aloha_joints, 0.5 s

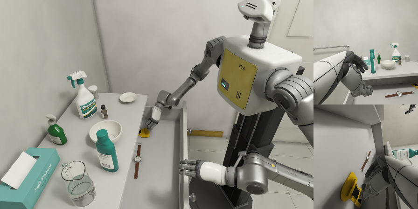R joints -16 44 -25 118 30 -28 -53, 459 -323 69, 61 -19 -77, 32 95 2, 12, tips 16 30 122, 18 69 124, 7 47 80, -11 43 72. L joints -21 47 -9 144 45 -27 29, 439 225 321, 33 -67 -66, -84 12 -54, 51, tips 13 -16 134, 25 -84 135, 6 -83 135, -11 -84 131. Torso joints 906. Camera 706 653 984, -25 -77 -59, -95 32 -2
[-0.359, 0.816, -0.155, 2.512, 0.784, -0.464, 0.499, 0.49, 0.013, -0.016, 0.134, 0.025, -0.084, 0.135, 0.006, -0.083, 0.135, -0.011, -0.084, 0.131, -0.283, 0.771, -0.438, 2.051, 0.525, -0.492, -0.919, 0.11, 0.016, 0.030, 0.122, 0.018, 0.069, 0.124, 0.007, 0.047, 0.080, -0.011, 0.043, 0.072, 0.906]

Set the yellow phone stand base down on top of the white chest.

[-0.570, 0.817, -0.428, 2.453, 0.616, -0.134, 0.123, 0.35, 0.014, -0.023, 0.134, 0.025, -0.074, 0.135, 0.006, -0.073, 0.135, -0.011, -0.074, 0.131, -0.192, 0.807, -0.497, 1.956, 0.609, -0.461, -0.956, 0.11, 0.016, 0.032, 0.122, 0.018, 0.069, 0.124, 0.006, 0.047, 0.081, -0.010, 0.043, 0.072, 0.905]
